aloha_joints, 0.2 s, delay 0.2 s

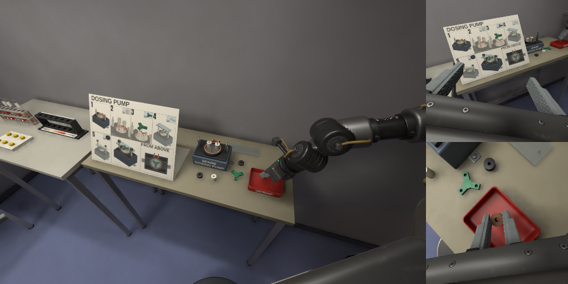R joints 100 62 -124 132 -44 -29 -59, 452 -313 925, 42 20 -89, 44 -90 0, 20. L joints 12 101 -57 106 33 40 -119, 446 468 1083, 63 -76 -15, -76 -56 -34, 110. Torso joints 767. Head -14 44. Camera 130 -19 1467, 70 -17 -70, -24 -97 0
[0.207, 1.758, -0.998, 1.855, 0.583, 0.704, -2.078, 1.00, 1.751, 1.086, -2.167, 2.307, -0.764, -0.508, -1.034, 0.19, 0.767, -0.243, 0.769]

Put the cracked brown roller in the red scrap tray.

[0.206, 1.758, -0.996, 1.857, 0.581, 0.703, -2.079, 1.00, 1.680, 1.082, -2.166, 2.270, -0.702, -0.536, -1.097, 0.12, 0.767, -0.243, 0.769]
